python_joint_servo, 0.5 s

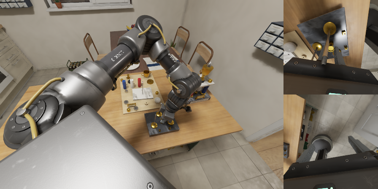R joints 127 39 -128 100 -73 25 145, 527 -352 265, 0 0 -100, 0 -100 0, 110. L joints 101 13 -123 113 -67 4 -61, 430 164 74, -7 16 -98, -92 -38 0, 23. Torso joints 757. Base. Head 41 48. Camera 110 51 631, 51 44 -74, 65 -76 0
right.servo_j([2.222, 0.689, -2.239, 1.751, -1.266, 0.441, 2.534])
right.gripper.move(0.110)
left.servo_j([1.767, 0.224, -2.139, 1.979, -1.166, 0.069, -1.061])
left.gripper.move(0.023)
torso.move(0.757)
base.move(0.000, 0.000, 0.000)
head.move(0.711, 0.834)

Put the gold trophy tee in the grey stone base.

left.servo_j([1.761, 0.225, -2.142, 1.977, -1.164, 0.064, -1.063])
left.gripper.move(0.033)
